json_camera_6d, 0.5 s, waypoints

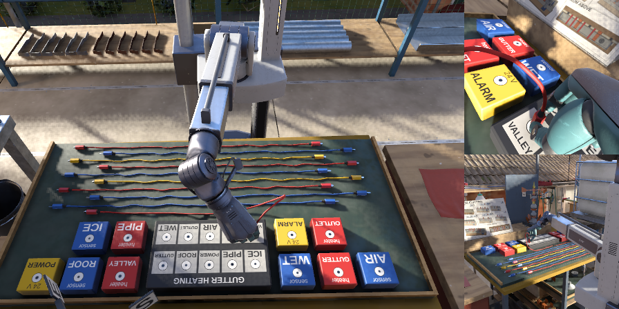R 52 196 843, 29 48 83, 53 64 -56, 0, tips 17 42 119, 16 63 122, 7 33 71, -8 29 64, -17 31 57. Base. Camera 849, 0 -64 -77
{"arm": {"position": [0.052, 0.196, 0.843], "rotation": [0.799, -0.598, 0.065, 0.526, 0.642, -0.558], "gripper": 0.000, "thumb": [0.017, 0.042, 0.119], "index": [0.016, 0.063, 0.122], "middle": [0.007, 0.033, 0.071], "ring": [-0.008, 0.029, 0.064], "little": [-0.017, 0.031, 0.057]}, "base": [0.000, 0.000, 0.000]}

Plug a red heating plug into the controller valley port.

{"arm": {"position": [0.050, 0.206, 0.856], "rotation": [0.823, -0.567, 0.041, 0.478, 0.651, -0.590], "gripper": 0.000, "thumb": [0.020, 0.071, 0.102], "index": [0.023, 0.024, 0.105], "middle": [0.007, 0.033, 0.070], "ring": [-0.008, 0.028, 0.063], "little": [-0.016, 0.031, 0.058]}, "base": [0.000, 0.000, 0.000]}
